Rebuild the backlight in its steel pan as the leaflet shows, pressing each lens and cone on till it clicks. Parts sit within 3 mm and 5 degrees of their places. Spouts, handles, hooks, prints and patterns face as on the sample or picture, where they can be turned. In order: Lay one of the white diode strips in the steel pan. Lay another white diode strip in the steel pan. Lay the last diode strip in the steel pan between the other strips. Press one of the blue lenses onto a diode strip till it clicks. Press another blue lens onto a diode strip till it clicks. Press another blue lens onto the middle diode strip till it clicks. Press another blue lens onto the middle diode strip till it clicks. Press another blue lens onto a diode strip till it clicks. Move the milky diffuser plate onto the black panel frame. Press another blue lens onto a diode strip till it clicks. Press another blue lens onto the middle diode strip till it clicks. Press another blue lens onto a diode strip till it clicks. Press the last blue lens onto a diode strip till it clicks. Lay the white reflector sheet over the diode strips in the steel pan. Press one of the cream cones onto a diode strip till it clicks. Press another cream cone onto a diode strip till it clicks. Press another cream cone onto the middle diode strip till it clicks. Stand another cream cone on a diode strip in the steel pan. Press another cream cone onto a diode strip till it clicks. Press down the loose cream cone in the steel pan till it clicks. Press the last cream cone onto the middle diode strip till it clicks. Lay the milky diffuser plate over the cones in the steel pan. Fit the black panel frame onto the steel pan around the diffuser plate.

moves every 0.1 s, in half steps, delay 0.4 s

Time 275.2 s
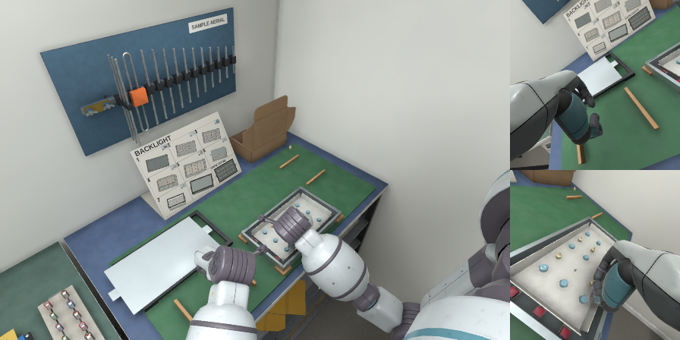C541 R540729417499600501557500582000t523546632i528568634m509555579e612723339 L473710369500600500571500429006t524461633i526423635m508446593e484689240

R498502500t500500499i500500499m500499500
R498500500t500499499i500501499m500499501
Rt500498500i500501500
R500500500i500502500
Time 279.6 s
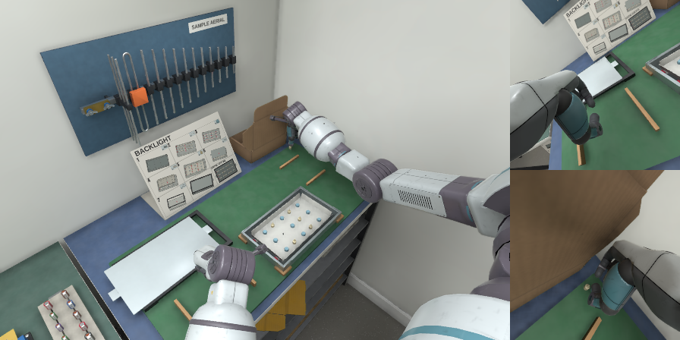C541 R550724559501600499534501594007t524539633i526578635m509554593e601672435 L472710369500600500571500429006t524461633i526423635m508446593e483689240

R493538496
R496534499
R500530500
R502526499
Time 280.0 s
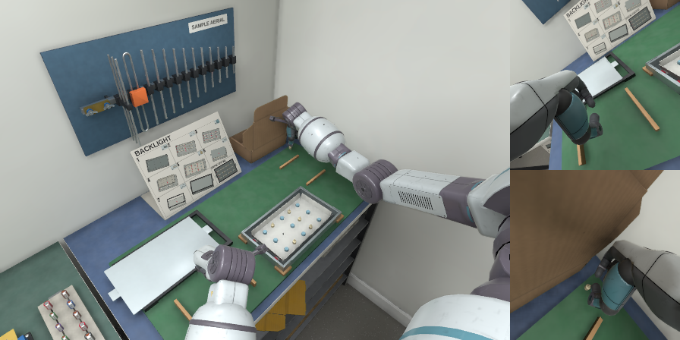C541 R549725559500600500534500594007t524539633i526578635m509554593e600673435 L472710369500600500571500429006t524461633i526423635m508446593e483689240

R502514499
R500510498i500501501
hold
R500510498t501499501
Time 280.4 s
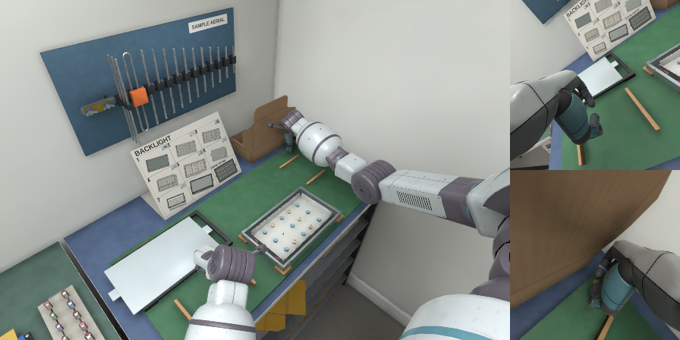C541 R548733559501600500534500594007t524539633i526578635m509554593e599673434 L472710369500600500571500429006t524461633i526423635m508446593e483689240

Ri499501502
R500506498i499502502
R500502498
R500500498t500499501i499502502
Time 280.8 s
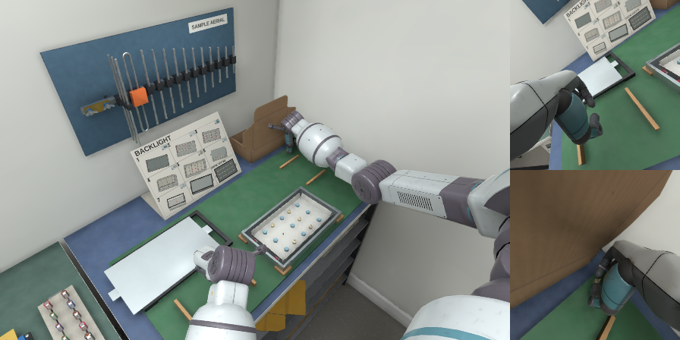C541 R548733559500600501534499594006t524539633i527577634m509554593e599673434 L472710369500600500571500429006t524461633i526423635m508446593e483689240

R500498498
R502498500
hold
R502500500t500501499i500501501
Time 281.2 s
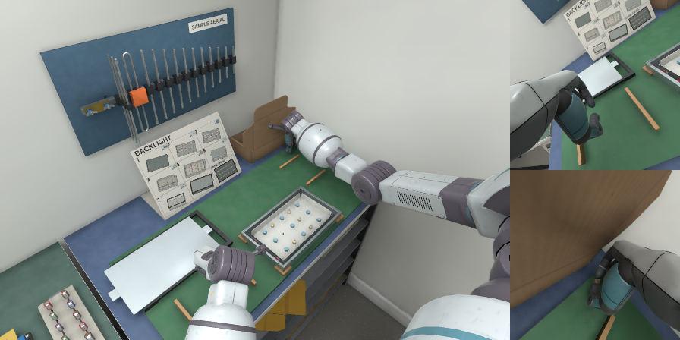C541 R548733559500600500534499594007t525538633i526578635m509554593e599673434 L472710369500600500571500430006t524461633i526423635m508446593e483689240

Rt500503499i500498500
Rt500505500i501494500
Ri501494499
Rt500503500i501494499
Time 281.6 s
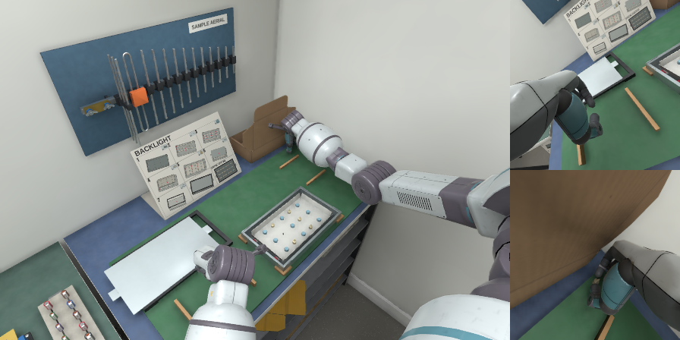C541 R549733559500600500534500594008t524538634i526579636m509554593e600673434 L472710369500600500571500429006t524461633i526423635m508446593e483689240

Rt500503500i501494500
Rt500500499i500498499m500500499
Rt500503497i500496497m500500497
Rt501506496i501494496m500499496
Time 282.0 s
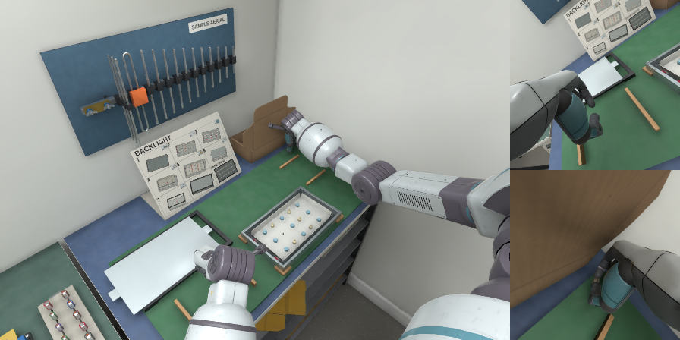C541 R549733559501600500534500594001t524542634i527574636m509554593e600673434 L472710369500600500571500429006t524461633i526423635m508446593e483689240

R500498500t501507496m500500496
R500482500t501508497i502493497m500500496
R499466496500498500500m500500496
R496452474500490500500i501492497m500500496
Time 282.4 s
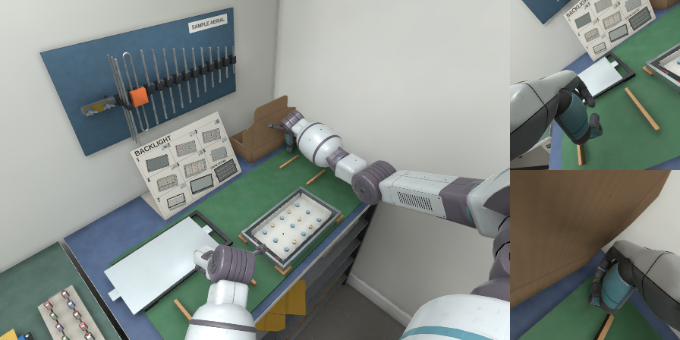C541 R549733559501600500534500594000t524542633i527571635m509554591e600673434 L472710369500600500571500429006t524461633i526423635m508446593e483689240

R492450449500482500500m500500496
R489466419500474500500i501492496m500500496
R486486400498466500500e555582445
R484500391498464500500m500501497e557576444
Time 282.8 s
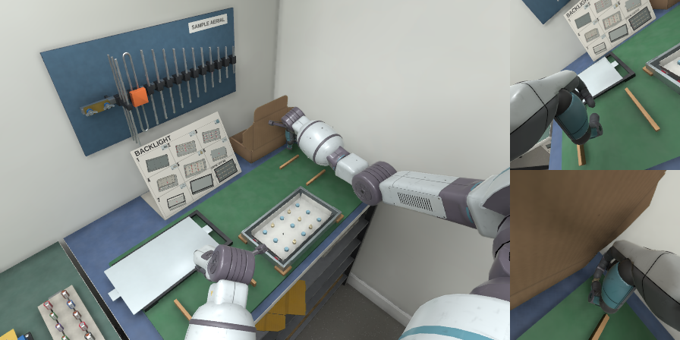C541 R548727558500600500533500595000t525544632i528571635m509554586e600674434 L472710370500600500571500429006t524461633i526423635m508446593e483689240

R484500391498464501500
R482502389498462501500
R484504389496462499500m500501499
R484502391496462499500
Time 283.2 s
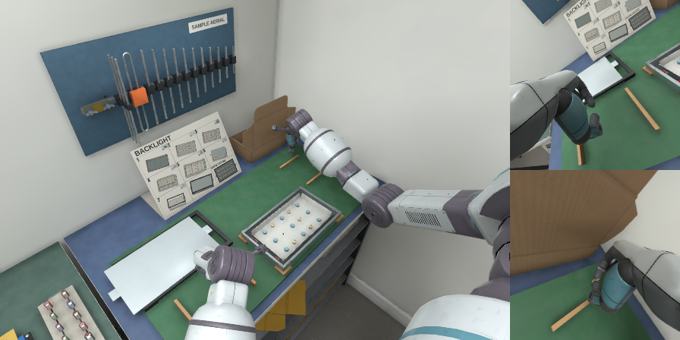C541 R546721539501600501512499599000t525544632i528571636m509554581e609690424 L472710369500600500571500429006t524461633i526423635m508446593e483689240

R484500391498462501500
R484502391498462501500
R484502391496464499500
R484502391496464499500
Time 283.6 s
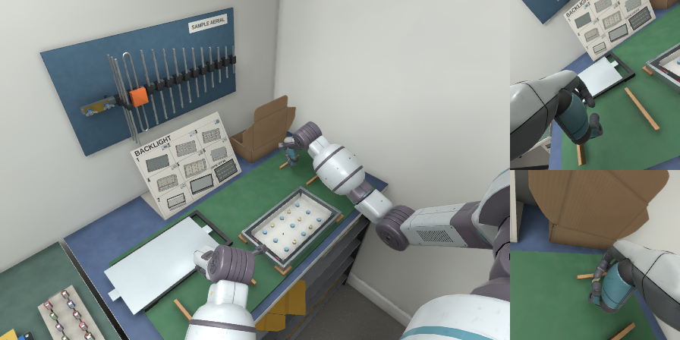C541 R542721516501600501484499599000t525544632i528571636m509556579e621703412 L472710369500600500571500429006t524461633i526423635m508446593e483689240

R484502389498462500500
R484502391498462501500
R484500391498462501500
R484502391496462499500
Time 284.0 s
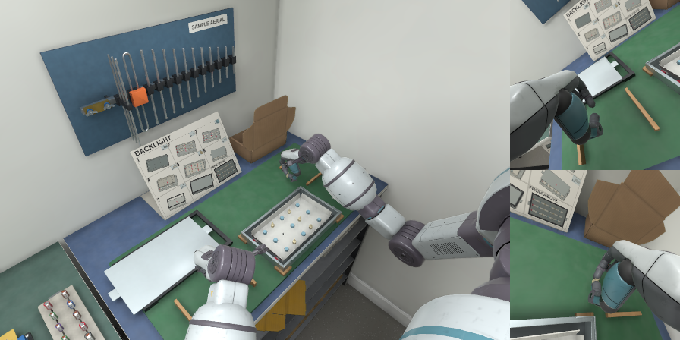C541 R539721492501600501458499591000t525544632i528571636m509556579e631711402 L472710369500600500571500429006t524461633i526423635m508446593e483689240

R484502391496462499500
R482502390498462501500
R484502391498464501500
R485500393498464500500
